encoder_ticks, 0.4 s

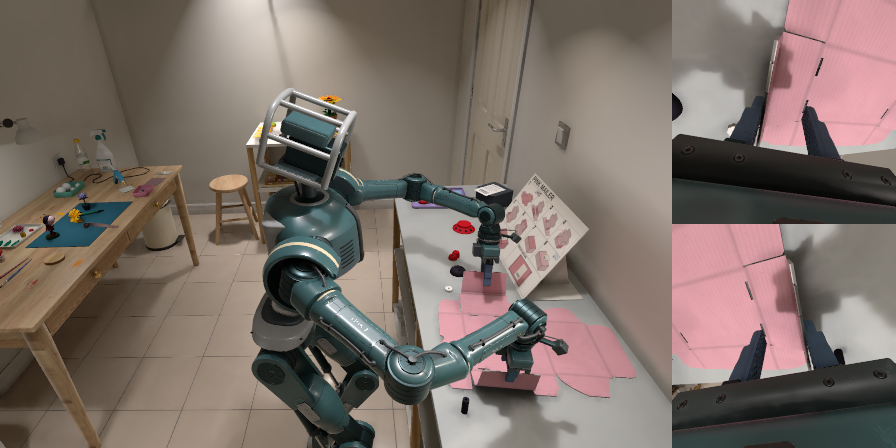R joints 75 41 -77 81 89 -83 38, 534 -193 96, -1 23 -97, 1 -97 -23, 45. L joints 76 38 -78 83 89 -83 43, 531 166 95, 0 -23 -97, 1 -97 23, 45. Torso joints 378. Base. Camera 277 -982 935, -16 86 -49, 99 15 -5
2906,2510,1171,2975,3062,1098,2484,45,2912,2481,1157,2987,3056,1109,2539,45,378,0,0,2048

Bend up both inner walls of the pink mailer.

2959,2372,1137,2743,3035,1095,2397,45,2956,2344,1139,2754,3023,1096,2448,45,379,0,0,2048
